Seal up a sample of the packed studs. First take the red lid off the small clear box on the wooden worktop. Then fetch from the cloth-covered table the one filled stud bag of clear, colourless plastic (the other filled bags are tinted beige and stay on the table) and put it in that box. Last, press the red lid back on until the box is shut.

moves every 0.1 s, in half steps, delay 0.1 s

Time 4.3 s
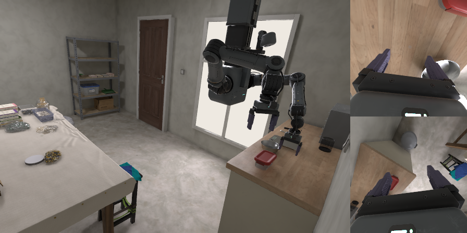C520 R605579459500600500400500500094e549498508 L706651542498600498427500568094e724536601

hold
R500496500 L500496500
R500482500e500482500 L500484500e500484500
R500466500e500466500 L500468500e500466500
R502456499e501458502 L500454497e500456500
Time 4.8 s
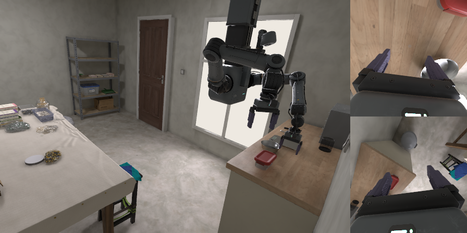C520 R605574459500600500400500499094e549494508 L706647542498600498427500568094e724532601

R500452500e502458503 L500450500e500454503
R498456501e501460502 L500456500e501458502
R500464500e500462500 L500464500e500464500
R500464500e500462500 L500464500e500464500
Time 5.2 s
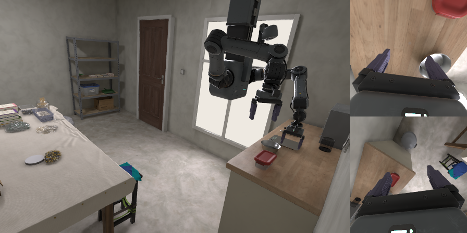C520 R605565459500600500400500499094e549485509 L706637542498600498427500568094e724523602

R500462500e500462500 L500462500e500462500
R500462500e499462498 L500462500e500462500
R500470500e499464496 L500470500e500466497
R500482500e499474496 L500482500e499478496
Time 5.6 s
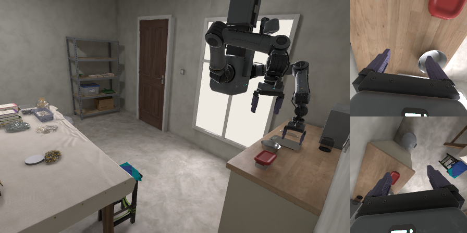C520 R605556459500600500400500499094e549476508 L706629542498600498427500568094e724514602

hold
hold
R500500500
hold
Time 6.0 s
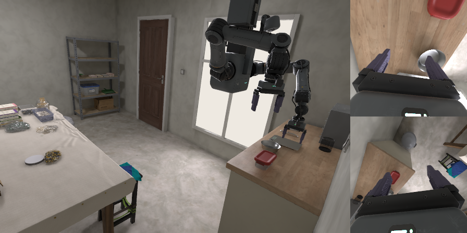C520 R605556459500600500400500500094e549475508 L706628542498600498427500568094e724513601

hold
B499497500
B497487500
B493474500
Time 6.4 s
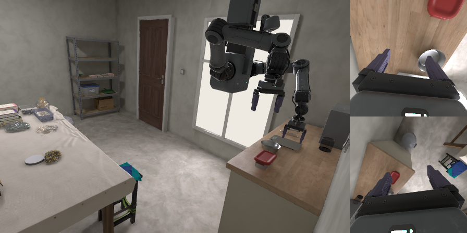C520 R603556458500600500400500499094e547475507 L705628541498600498427500568094e722513600

B489461500
B487452500
B486446500
B485444499
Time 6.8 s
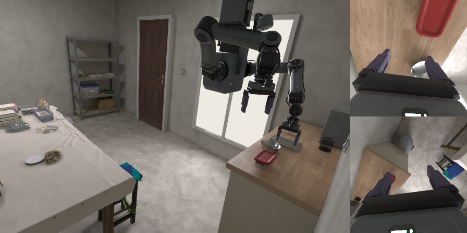C520 R582556445500600500400500500094e529475496 L683628529498600498427500568094e704513590

B485445499
B487450500
B489459500
B492470500
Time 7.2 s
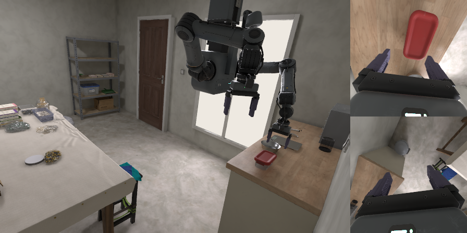C520 R564556435500600500400500500094e508475485 L665628518498600498427500568094e684513578

B496483500
L504500502
hold
hold
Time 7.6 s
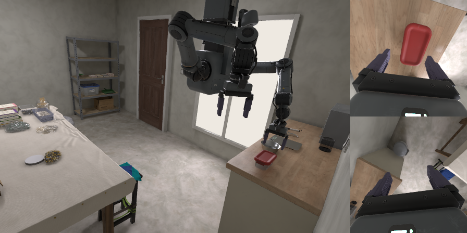C520 R561556433500600500400500500094e504475482 L662628516498600498427500568094e680513575

hold
hold
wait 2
R500502500
R499506498500502497500
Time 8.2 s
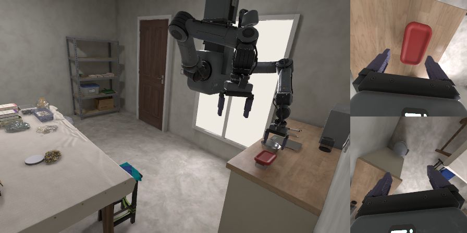C520 R560556433500600500400500500094e505475482 L662628516498600498427500568094e680513575

R498512497502506496500
R496520495502508493500
R495528494504510489500e476520496
R494534495506514488500e472524494
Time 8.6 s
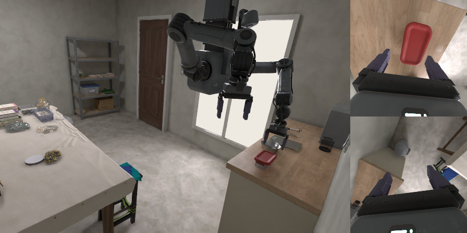C520 R560560432505600501400505504094e501478481 L662628516498600498427500568094e680513576

R496542495506518485500e465534491
R498550497508520481500e460542491
R500556500510522480500e458550492
R504562502511524479500e457558490
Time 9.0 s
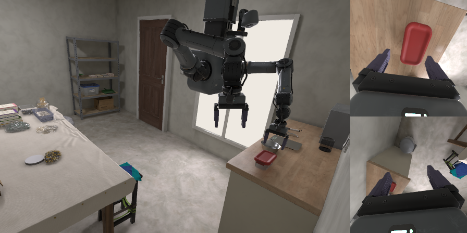C520 R559571431520598506404518522094e492487479 L662628516498600498427500568094e680513575

R509568505514524476500e455566492
R509570505515520473500e455572494
R500574503509506470500e454578500
R494578499501488466500e451586505
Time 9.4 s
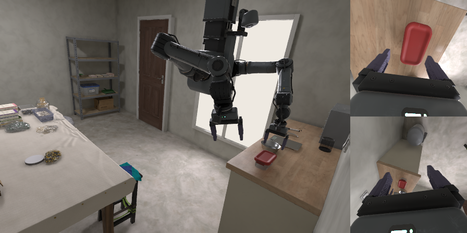C520 R560587432540591512413534536094e482503478 L662628516498600498427500568094e680513575

R497584502496478465500e461590505
R510590510493476465500e472594504
R526594520489474463500e481598505
R542596531486470463500
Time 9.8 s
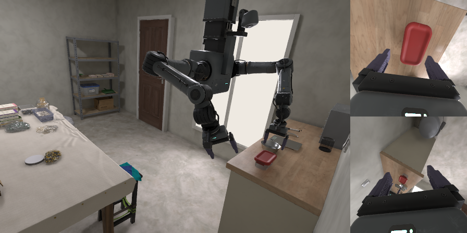C520 R562607435561577518421558518094e476524479 L662628516498600498427500568094e680513575

R560594542483468462500
R573596552482468464500e520594497
R586588562476466463500e532586493
R593574564470462462500e544580488
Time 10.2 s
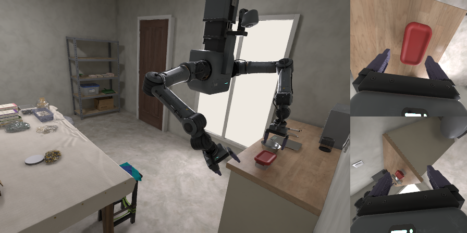C520 R576626445574563525437577493094e480546478 L662628516498600498427500568094e680513575

R593568570466458466500e551574491
R593560574462456464500e560568489
R593552577459456464500e564554488
R592544578457458465500e569542484
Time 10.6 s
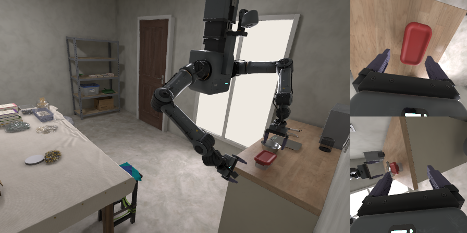C520 R597641461580548536470584454094e494561475 L662628516498600498427500568094e680513575

R590536579459458466500e573538486
R583530577457458468500e574532488
R576524575457458468500e574522488
R569518568460460468500e573514489
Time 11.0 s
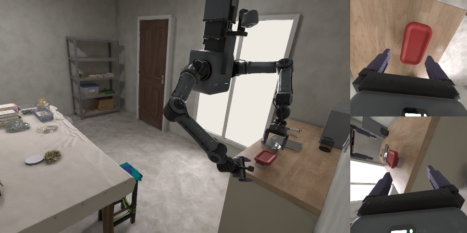C520 R619649481577541549516562423094e511569472 L662628516498600498427500568094e680513575

R560516560461462470500e571510490
R550514555462464471500e564502491
R543510548463468473500e559498492
R536508540468470475500e553494494
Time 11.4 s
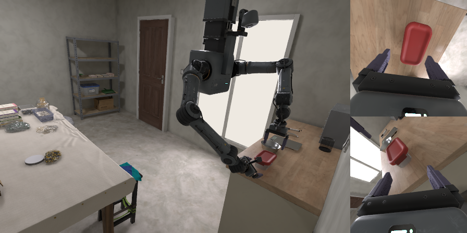C520 R631652493571540558550531419094e526570470 L662628516498600498427500568094e680513575

R529506533471474479500
R524504527476478483500
R519504521481480485500
R514504515484484490500
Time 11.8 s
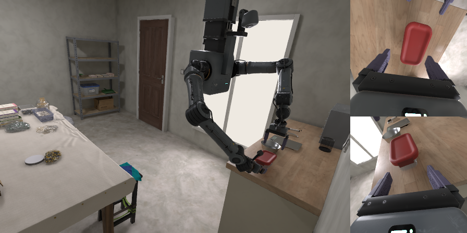C520 R636653499566541563565509425094e535569470 L662628516498600498427500568094e680513576

R509502511489490493500
R504502505494494495500
hold
hold
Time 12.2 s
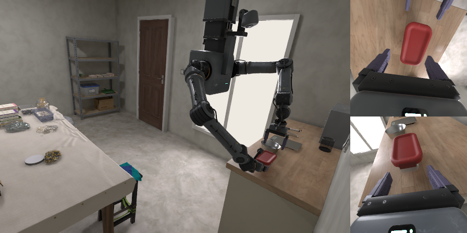C520 R638653501564542564571500430094e537568470 L662628516498600498427500568094e680513576

hold
R501502502 L492510506500500500490e503512500
R502504503 L483522514502502499471e511532504
R505506506 L470534521e504532499
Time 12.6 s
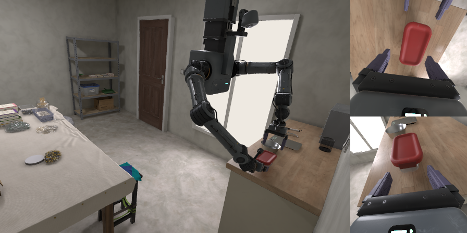C520 R638654501564542564571500430094e538568470 L660631518498600498427500569094e681517576

R508508507e508502501 L464544526502502499460e498528494
R509510508e512502503 L459546529502502499460
R509510508500502500500 L461544528500502497460
R507512509 L467546523500502497473
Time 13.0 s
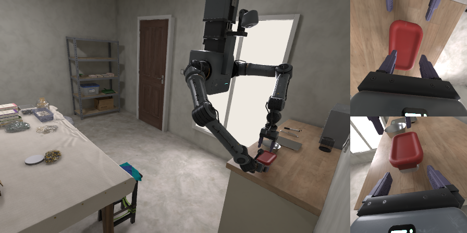C520 R640656503564542564571500429094e540570471 L652641524500600499428500570047e680523574

R506510508 L474542518502502499500
R507504502 L487530510
R505502503 L497520502e501524502
L500510500e504518505
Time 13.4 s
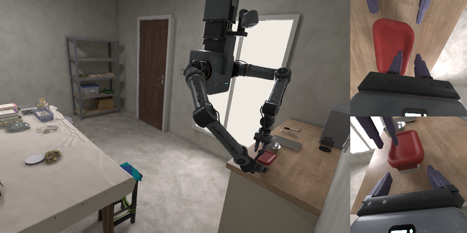C520 R641657504564542564570500429094e541571472 L648648526500600500429500570034e679529573

hold
hold
hold
R500500500 L500500500
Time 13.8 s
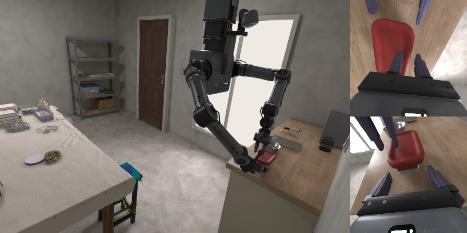C520 R641658504564542564570500429094e541571472 L648648526500600500429500570034e680530573

L500504500
L502510499e502518503
L500512500e504526505
L500510503e504522505
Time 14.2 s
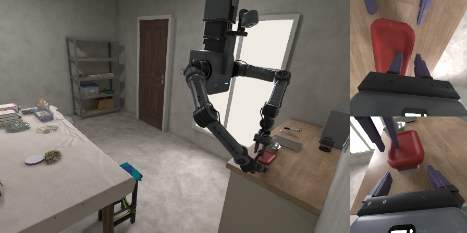C520 R641658504564542564570500429094e541571472 L648650526500600500429500570034e680533574

L500510500e501516502
L500500500e499496498
hold
hold
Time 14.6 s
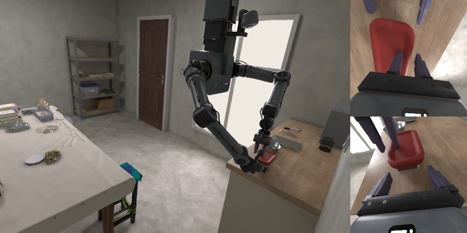C520 R642657504564542564570500429094e541571472 L648650526500600500429500570034e680533574

hold
hold
hold
R508504507 L500500503500502500500
R514510515
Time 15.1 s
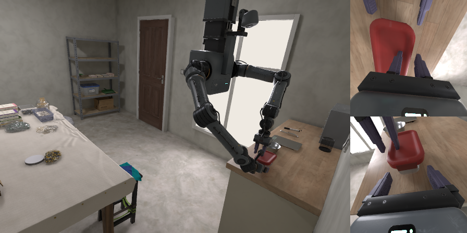C520 R642658505564542564570500429094e542571472 L648650526500600500429500571034e680533574

R524514524
R528516529 L500500500501500502500
R530514532
R528510529 L500500500500500500490
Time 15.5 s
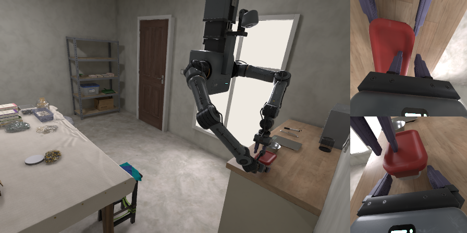C520 R648661511564542564570500429094e547575475 L648650526500600500430500571034e680533574

R522506521
R515506513
R509502508
R502500503
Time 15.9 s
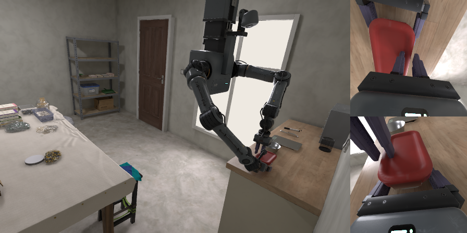C520 R652662515564542564570500429094e551577478 L648650526500600500430500571024e680533574

hold
R499500498500500500460 L500500500500500500476
R500500500500500500460
R500500500500500500460
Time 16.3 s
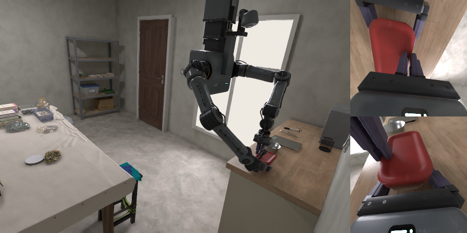C520 R652662514564542564570500429094e551576477 L648650526500600500430500571011e680533574

hold
R502500499500500500460
R502500499500500500490 L497500500
R502500499500500500490
R502500499500502500490
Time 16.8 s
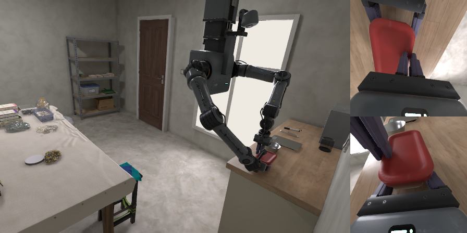C520 R652662514564542564571500429078e551576477 L649650526500600500429500571011e680533574

hold
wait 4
L497494500
L497488500
L497482500
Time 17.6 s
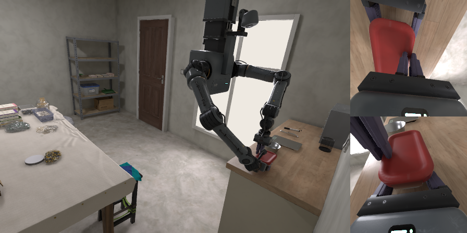C520 R651662514564542564571500429078e550577477 L648648526500600500429500571011e680532574

L498480501
hold
hold
L502500499
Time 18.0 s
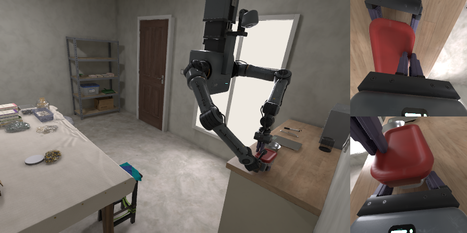C520 R652662514565542564570500429078e551577477 L648646526500600500430500571011e681531575

hold
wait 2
R498500501500500500516 L500492500
L501482502
L508472504497496502500
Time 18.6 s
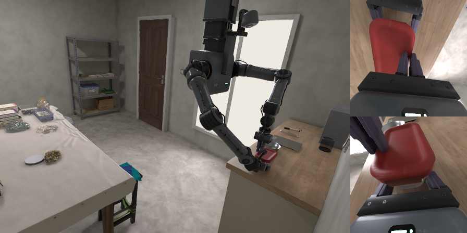C520 R652662514565542563570500429078e550577477 L648644527500600500430500571011e681529575

L517464509494492502500
L528460519491486505500
R499498498 L537460524485482507500
R493496491 L544468527483478508500
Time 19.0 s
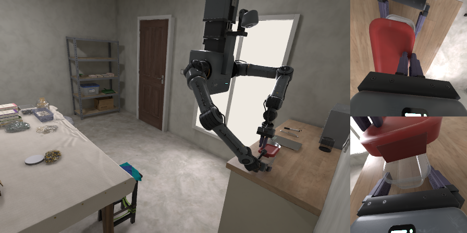C520 R651662514565542564570500429094e550576477 L655635531496599490421503562011e690524587

R482492481 L545478528482476509500
R466480466500502503500 L545486528482476509500
R458464456497508505500 L548490529482476509500
R461444457494518512500 L547490527482476509500
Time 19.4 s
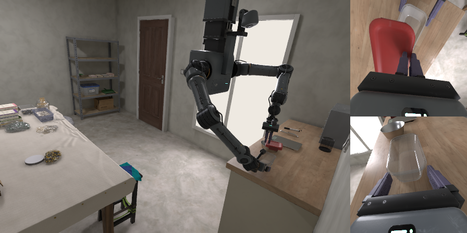C520 R644656506566546559566501425094e542571472 L666632537493597475411505545011e699524608

R470428468492528519494 L547492527482478509500
R480426488491534525500 L548492529482478509500e513506591
R488432507489540529486 L548490529481476508500
R494438522488542530500 L548488529481476508500
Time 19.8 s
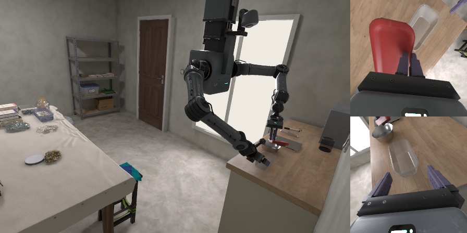C520 R640641504569561539546505411092e528559465 L675630543492592462405504530011e702526629

R493444531488542530481 L548492529482476509500
R493446531487542528500 L548490526483478508500
R494448528487540528497 L542490525485480507500
R496460521489532521500 L530494519488484504500
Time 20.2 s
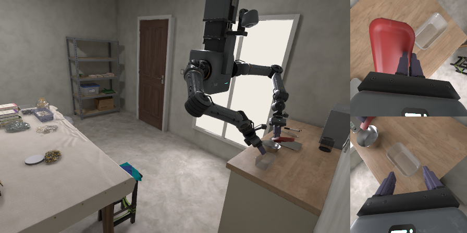C520 R638629510562578511514503401070e533554463 L685628549494586449401501513011e701528648

R500474513493520513500 L519496511492490503500
R499490506496510508500 L508498504
R501498502
hold
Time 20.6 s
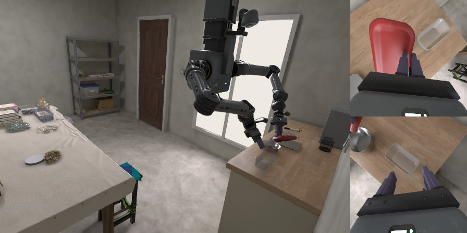C520 R638626512557582502504500400070e539552463 L688627550495584446400500508011e700529652

L500500500
R500500500
B497497495
B491492486
B485485476
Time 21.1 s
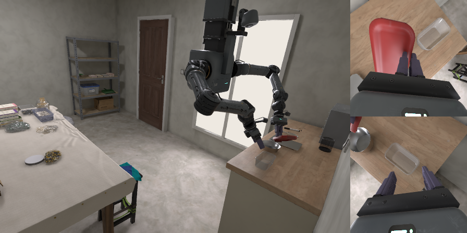C520 R634625511557582501502500400070e535552464 L685627548494584446401500510011e699529649

B479479467
B473475459
B467471451
B462467443
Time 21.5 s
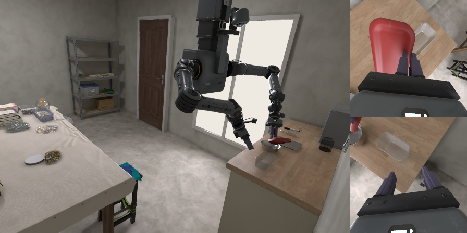C520 R612626505557582495492500400070e503552470 L666627537489584447402500521011e689529633

B458463437
B455460432
B452458428
B450457425
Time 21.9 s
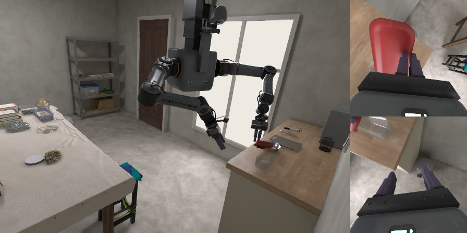C520 R567626500555582484472500404070e451552489 L627627520478584451408500540011e667529610

B449456423
B449456423
B449456424
B450458426
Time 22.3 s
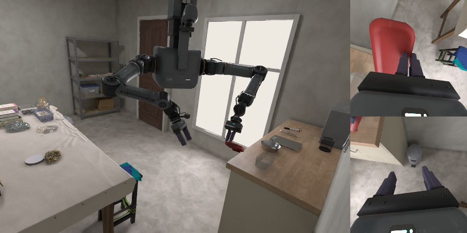C520 R514626507549582471450500413070e399552523 L577627512467584457420500561011e638529589

B453460429
B456462434
B460464440
B465468446
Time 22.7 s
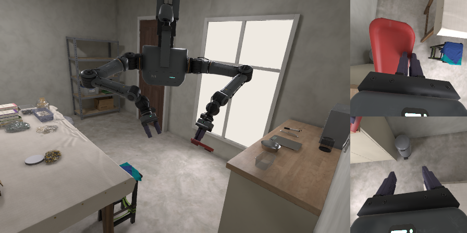C520 R469626523542582461432500426070e362552563 L532627515459584465435500576011e609529578

B470473453
B475478461
B481482471
L502498499498500501500 B488487480
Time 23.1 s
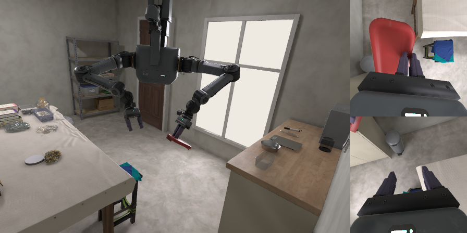C520 R443626539536582456423500436070e344552590 L504627522454584471446500584011e591529573

B494494489
B499497495
B501493492
L499500498 B502484482
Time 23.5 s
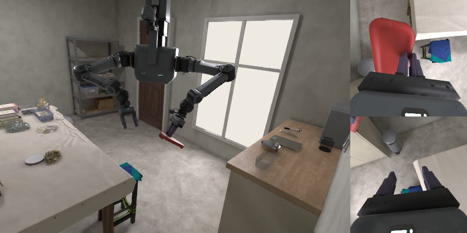C520 R438626542535582455421500439070e340552595 L498627523453584472449500586011e587529572

B503474471
B504466462
B505459454
B505453446
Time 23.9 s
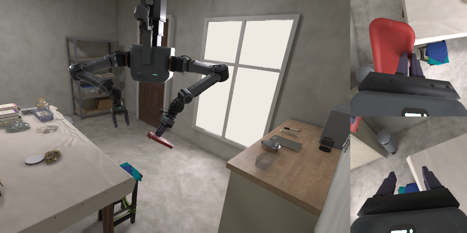C520 R415626546530582451415500447070e320552610 L473627521450584477458500591011e563529559

B505448439
B506443433
B506438429
B506435426
